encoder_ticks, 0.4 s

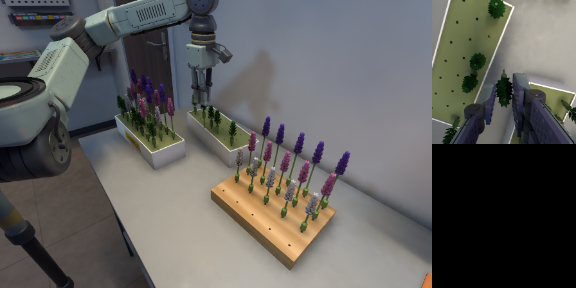R joints -66 107 68 107 66 104 26, 651 61 208, -1 -1 -100, -96 -29 1, 20. Torso joints 613. Base. Camera 297 -447 461, 51 64 -56, 79 -61 2
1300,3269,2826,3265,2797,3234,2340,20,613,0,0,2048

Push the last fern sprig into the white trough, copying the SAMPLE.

1278,3261,2877,3131,2861,3240,2566,16,613,0,0,2048
